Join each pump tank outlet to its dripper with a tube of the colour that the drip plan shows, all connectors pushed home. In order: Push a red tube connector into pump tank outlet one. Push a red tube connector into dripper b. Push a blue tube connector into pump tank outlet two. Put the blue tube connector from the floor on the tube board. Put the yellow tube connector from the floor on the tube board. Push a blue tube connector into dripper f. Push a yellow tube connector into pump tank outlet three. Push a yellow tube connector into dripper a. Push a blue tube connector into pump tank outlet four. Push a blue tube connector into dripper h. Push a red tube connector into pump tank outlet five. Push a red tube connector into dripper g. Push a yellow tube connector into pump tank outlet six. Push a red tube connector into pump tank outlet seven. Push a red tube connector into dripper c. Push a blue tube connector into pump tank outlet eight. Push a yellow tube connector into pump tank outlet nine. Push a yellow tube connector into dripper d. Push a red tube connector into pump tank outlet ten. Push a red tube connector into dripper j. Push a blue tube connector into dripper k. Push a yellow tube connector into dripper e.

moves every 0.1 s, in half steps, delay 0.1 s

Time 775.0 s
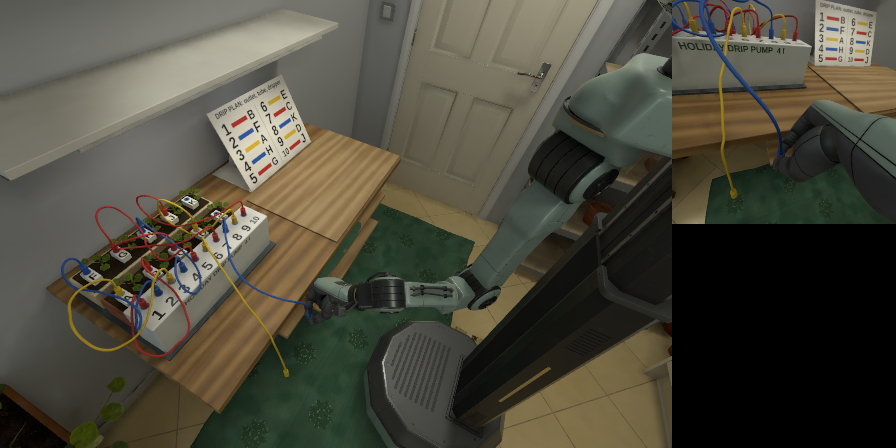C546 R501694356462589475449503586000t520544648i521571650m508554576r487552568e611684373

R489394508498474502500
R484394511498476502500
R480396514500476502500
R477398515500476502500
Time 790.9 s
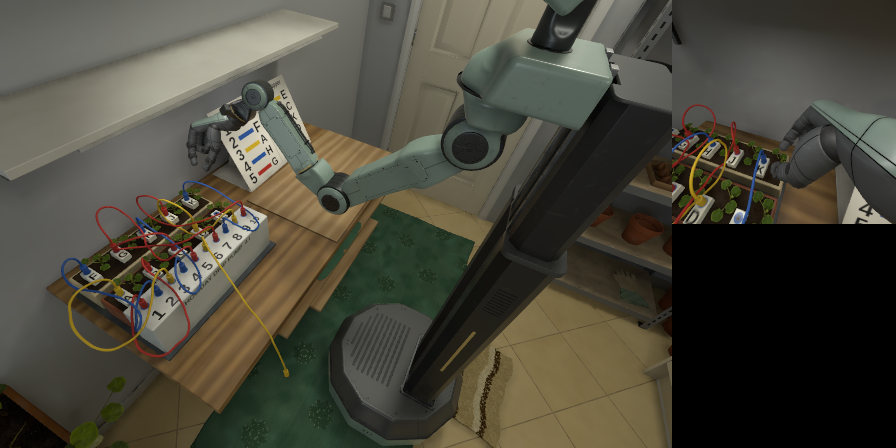C546 R418644442474586457414500551013t520534648i521579650m508552589r487549579e517658427

R559476419502518498500
R556484415500518498500
R554488414498518498500
R553488412496514501500
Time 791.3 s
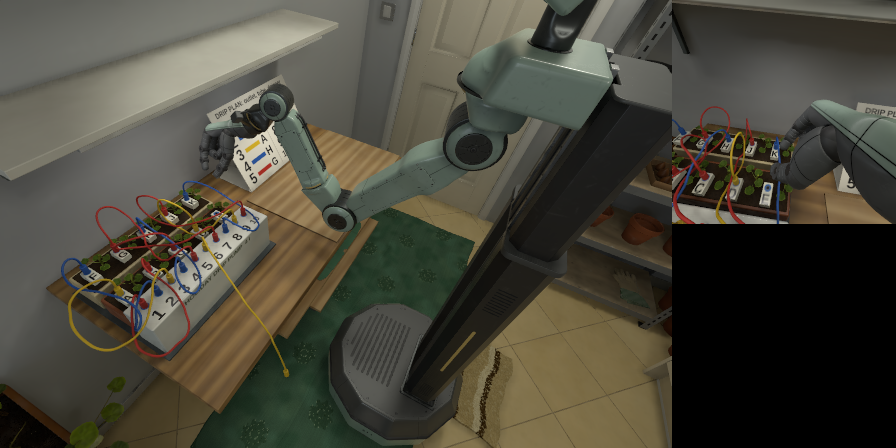C546 R431639425467586462423499564014t520533648i521580650m508552590r487549579e520665415

R553488412496514503500
R555492411499516506500
R555492409502518512500
R554490414502518512500
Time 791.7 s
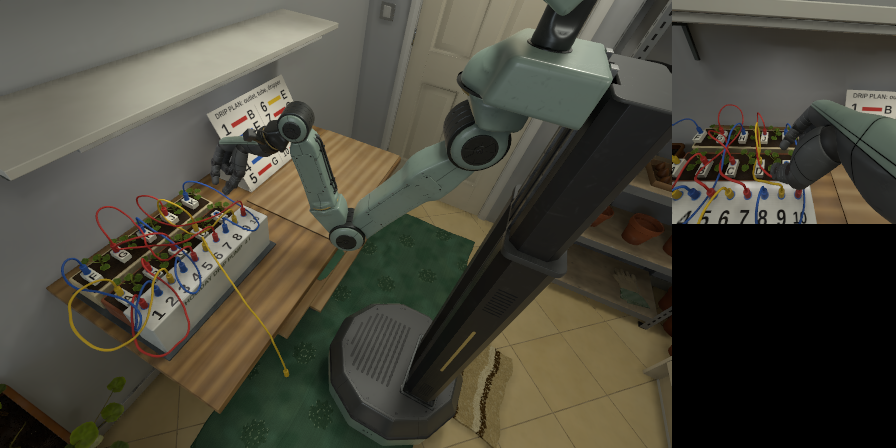C546 R442636406458584466432496573014t520533648i521580650m508552590r487549579e527671401

R553490418500516512500
R546492423502514510500
R541494430506516507500
R536494438505516505500
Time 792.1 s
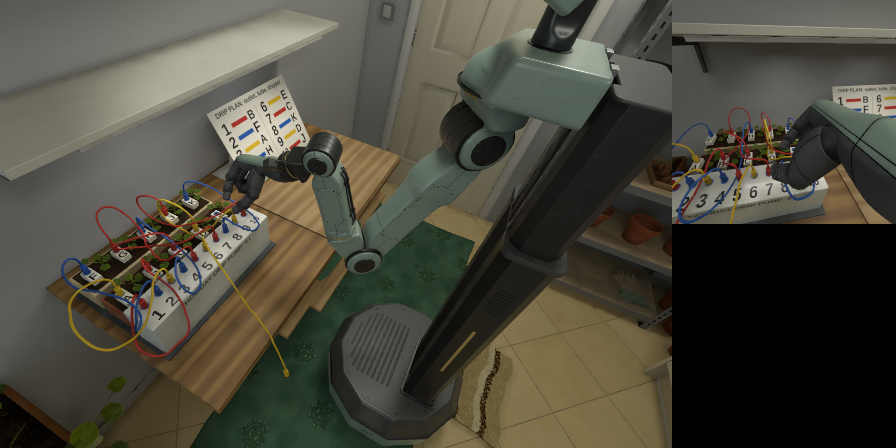C546 R452634389446580474443488581014t520533648i521580650m508552590r487549579e535674387

R523496461
R507500486502502500500
hold
hold
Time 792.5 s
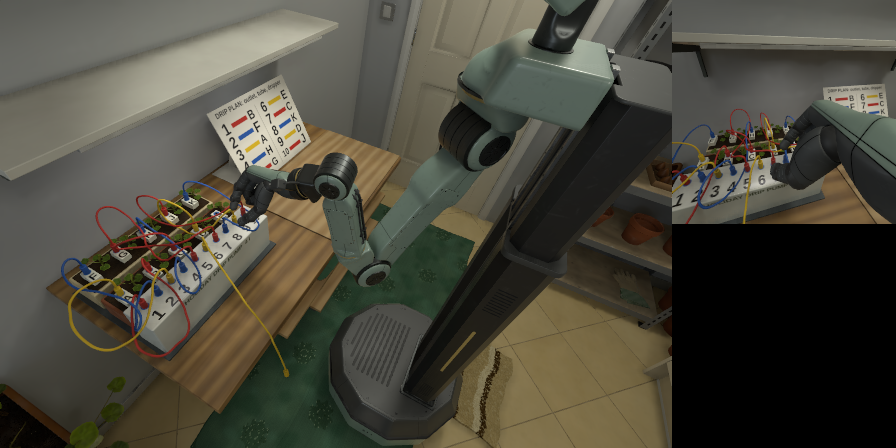C546 R456633383444580480449485584014t520533648i521580650m508552590r487549579e537674382

B499500500
B493500500
B481500500
B467500500
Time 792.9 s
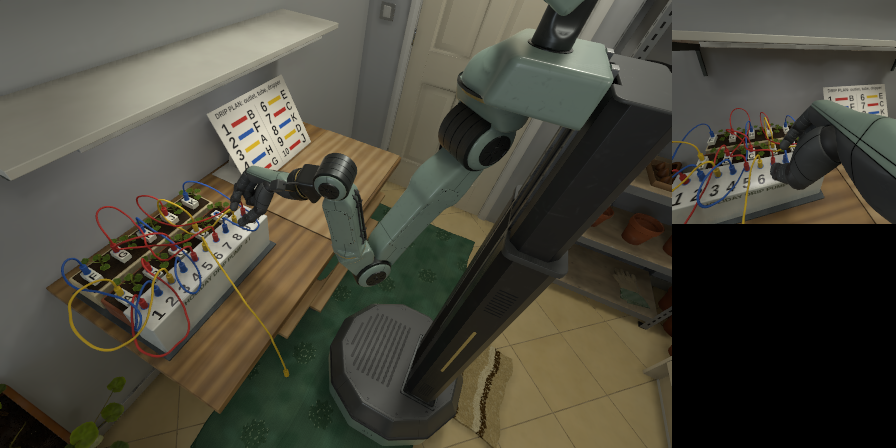C546 R457634382444580479448486584014t520533648i521580650m508552590r487549579e540674381

B457500500
B451500500
B449500500
B452500500
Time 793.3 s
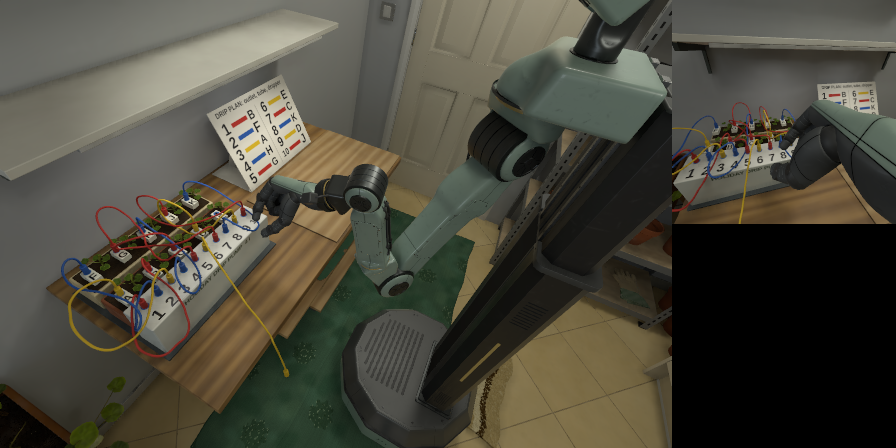C546 R476633373444580479448485584014t520533648i521580650m508552590r487549579e558674371

B458500500
B468500500
B480500500
hold
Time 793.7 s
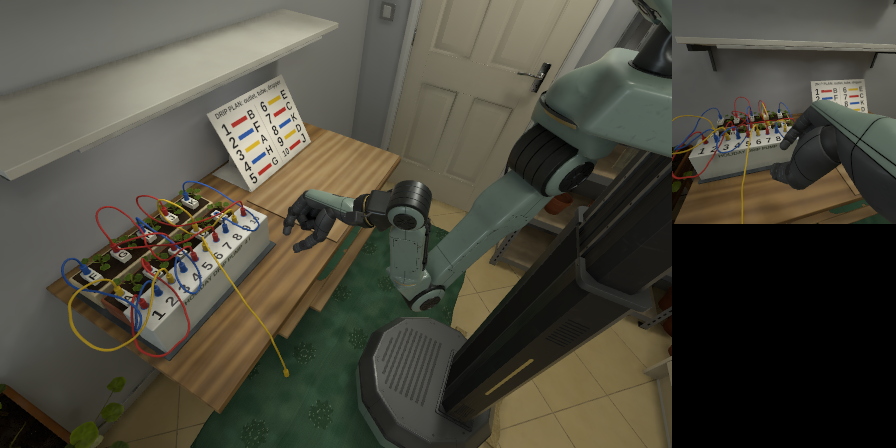C546 R491633365443580479448485584014t520533648i521580650m508552590r487549579e571674364

hold
hold
hold
hold
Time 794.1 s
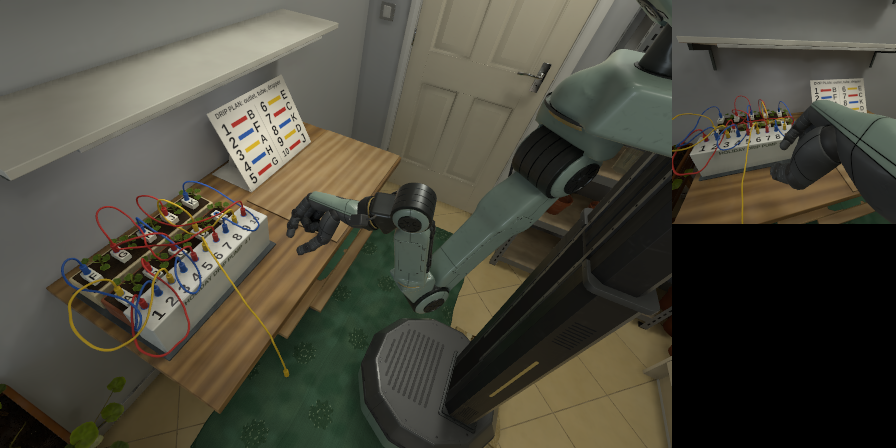C546 R491634365444580479448486584014t520533648i521580650m508552590r487549579e571674364

R525516472498510500500
R546536448496522503500
R556548435496524503500
R559556431495520503500
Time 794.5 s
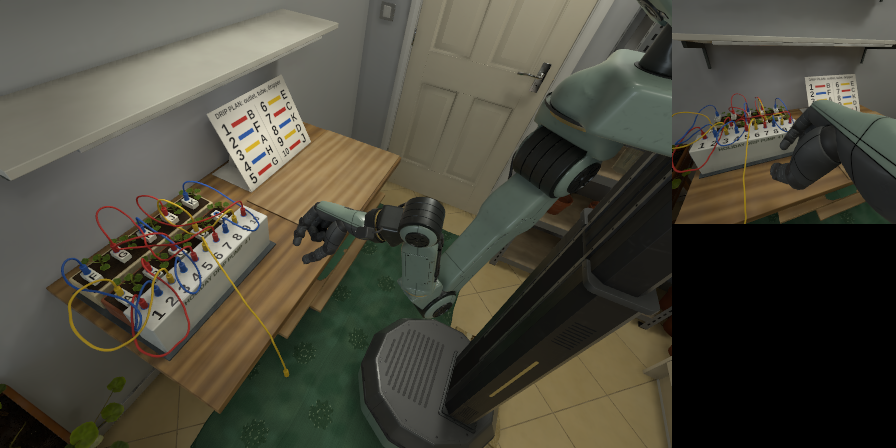C546 R497638357441579484457486589014t520533648i521580650m508552590r487549579e582678360

R556566435494512501500
R550576445493502497500
R542588455491502494500
R535594462491508494500
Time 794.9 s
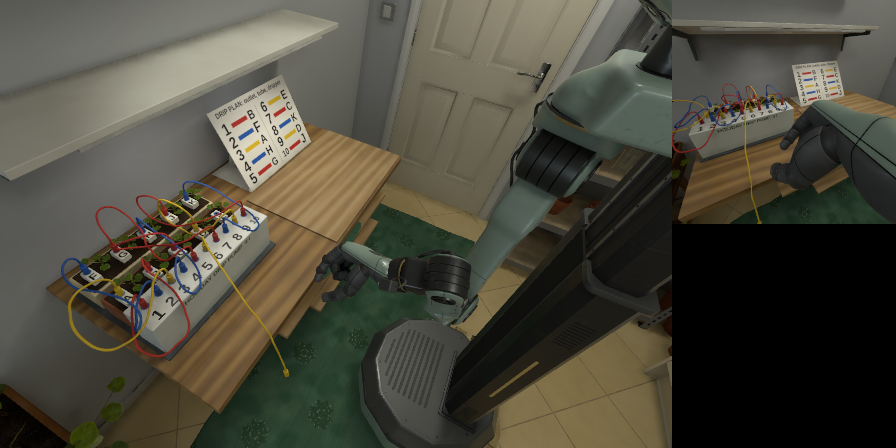C546 R509654344439578485464491593014t520533648i521580650m508552590r487549579e598682364

R525600472488512490500
R515604483483512487500
R507604493484510483500
R502604498492508479500
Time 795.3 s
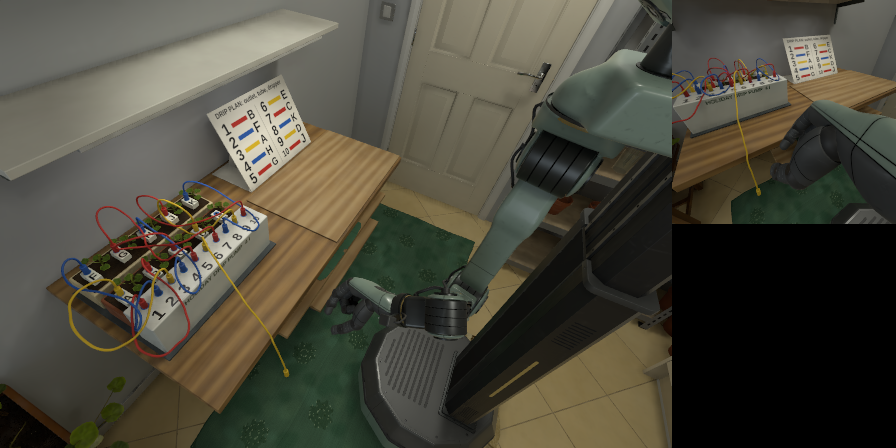C546 R514676338443580482473502596014t520533648i521580650m508552590r487549579e605684371

R500604498498512478500
R499604496502516481500
R497604496505516485500
R498604498505512487500
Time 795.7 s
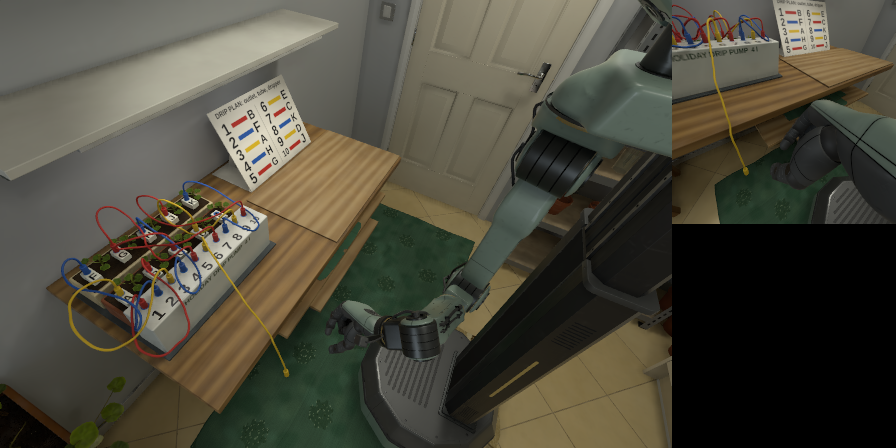C546 R514700338454588486484507598014t520533648i521580650m508552590r487549579e605684372

R500604500502506491500
R500604502
R500604502
R502606500
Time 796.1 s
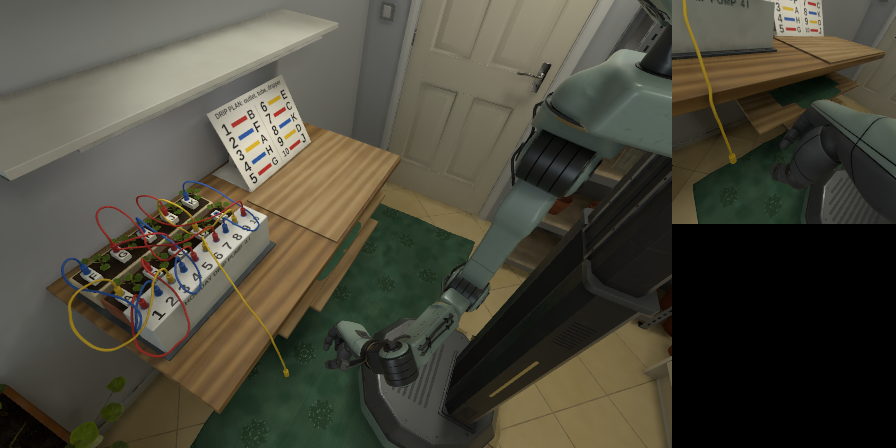C546 R514724338458590490489505599014t520533648i521580650m508552590r487549579e607684373

R502576500
R502532500
hold
hold
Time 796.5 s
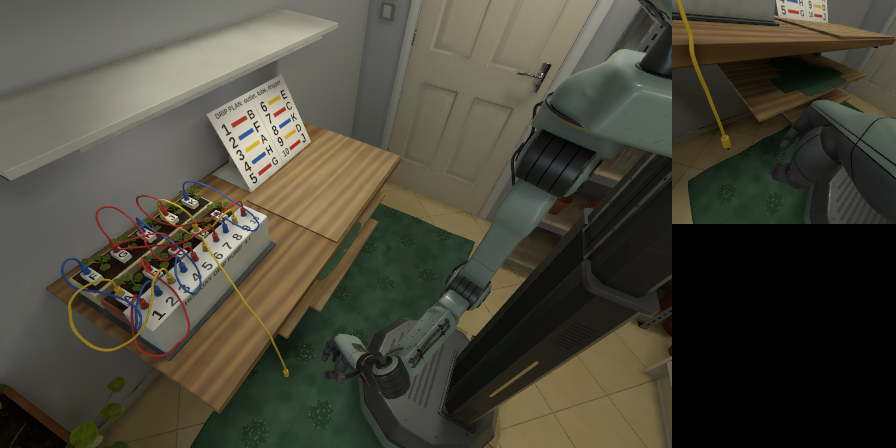C546 R514738338458590490488506599014t520533648i521580650m508552590r487549579e607684374

R494500499
R467506497500500502500
R440514494499500504500
R427518492499500506500
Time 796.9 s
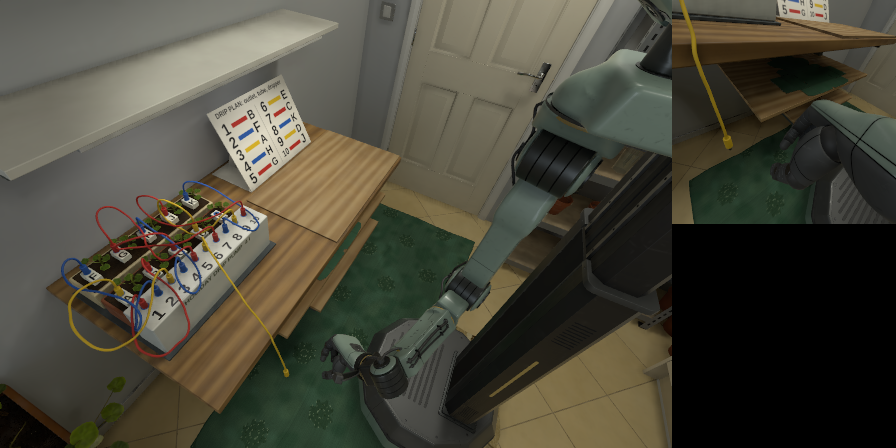C546 R509738338457590490488506599014t520533648i521580650m508552590r487549579e603684371

R427516492499500506500
R427514494499500506500
R431514494499500506500
R458508496
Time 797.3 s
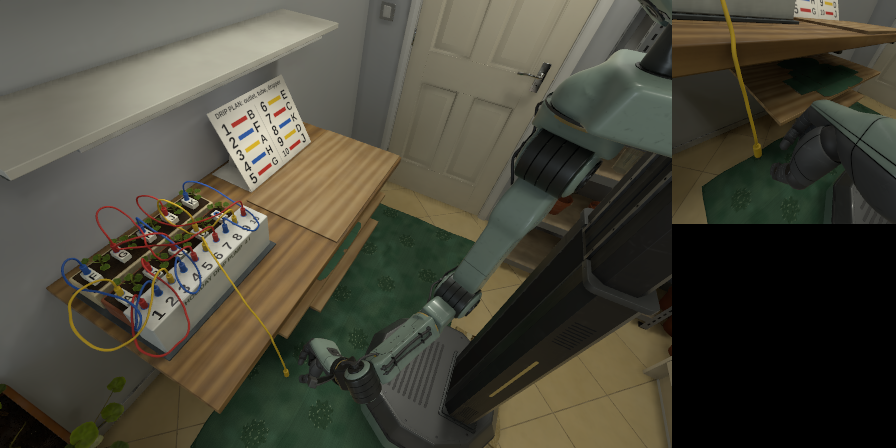C546 R493742336453588489488506599014t520533648i521580650m508552590r487549579e593681364

R487502498
hold
hold
R491496498500500498500t500501500i500499500
